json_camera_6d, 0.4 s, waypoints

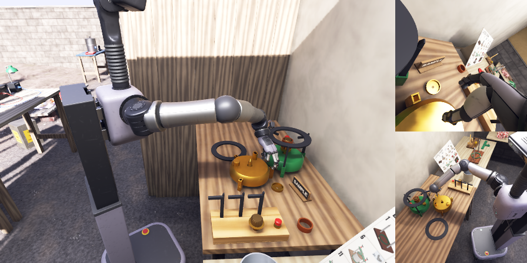R 310 132 941, 2 88 47, 36 44 -83, 66, tips 12 0 104, 20 79 105, 5 79 105, -8 34 55. Base. Camera 697, -1 -88 -48
{"arm": {"position": [0.310, 0.132, 0.941], "rotation": [0.934, -0.185, 0.305, 0.356, 0.435, -0.827], "gripper": 0.066, "thumb": [0.012, 0.000, 0.104], "index": [0.020, 0.079, 0.105], "middle": [0.005, 0.079, 0.105], "ring": [-0.008, 0.034, 0.055]}, "base": [0.000, 0.000, 0.000]}

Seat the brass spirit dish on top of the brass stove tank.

{"arm": {"position": [0.335, 0.150, 0.937], "rotation": [0.553, -0.406, 0.728, 0.833, 0.251, -0.493], "gripper": 0.065, "thumb": [0.012, 0.000, 0.104], "index": [0.020, 0.078, 0.105], "middle": [0.005, 0.079, 0.105], "ring": [-0.008, 0.034, 0.055]}, "base": [0.000, 0.000, 0.000]}
